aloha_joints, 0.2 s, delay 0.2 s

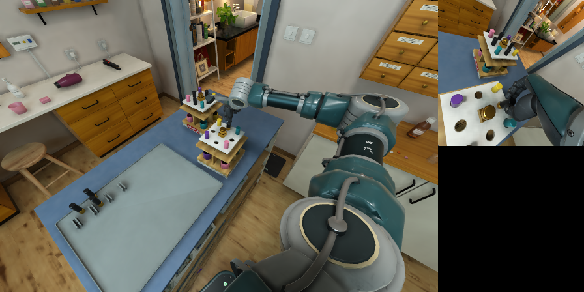R joints 71 82 -78 103 53 -63 63, 563 -450 235, -1 1 -100, 85 -53 -1, 12, tips 14 34 124, 23 59 124, 6 62 125, -10 43 56, -22 42 51. Torso joints 854. Base. Head -39 48. Camera 157 -56 713, 50 -42 -76, -63 -78 2
[1.248, 1.426, -1.368, 1.792, 0.925, -1.093, 1.103, 0.12, 0.014, 0.034, 0.124, 0.023, 0.059, 0.124, 0.006, 0.062, 0.125, -0.010, 0.043, 0.056, -0.022, 0.042, 0.051, 0.854, 0.000, 0.000, 0.000, -0.683, 0.837]

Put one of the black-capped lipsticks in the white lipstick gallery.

[1.228, 1.416, -1.376, 1.791, 0.891, -1.087, 1.135, 0.00, 0.014, 0.044, 0.121, 0.022, 0.056, 0.123, 0.006, 0.054, 0.122, -0.010, 0.042, 0.056, -0.021, 0.041, 0.051, 0.854, 0.000, 0.000, 0.000, -0.683, 0.837]
